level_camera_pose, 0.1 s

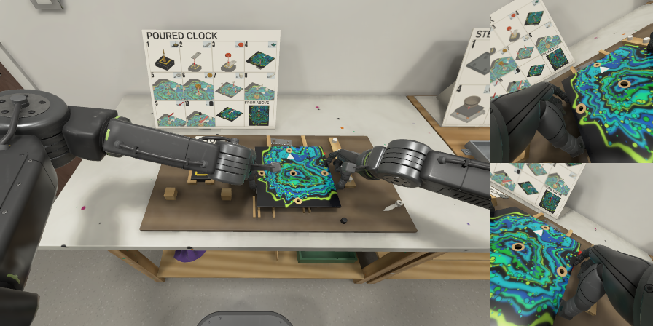R 231 459 339, -25 97 0, 4 1 100, 44, tips 9 2 101, 13 79 102, 5 36 62, -8 34 56, -18 33 50. L 27 459 340, 26 97 0, 3 -1 -100, 44, tips 9 -2 101, 12 -79 102, 5 -37 62, -8 -34 55, -18 -33 51. Base. Head 0 50. Camera 498, 0 77 64, 100 0 0
R558615335475597500504501600044t500500500i500500500m500500500r500500500l500500500 L507615335526597500503499400044t500500500i500500500m500500500r500500500l500500500 B500500500 E500500

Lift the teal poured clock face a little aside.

R557616335474597500503501600042t506500500i505497501 L508616335526596499502499400041t506499501i505504501m500500501
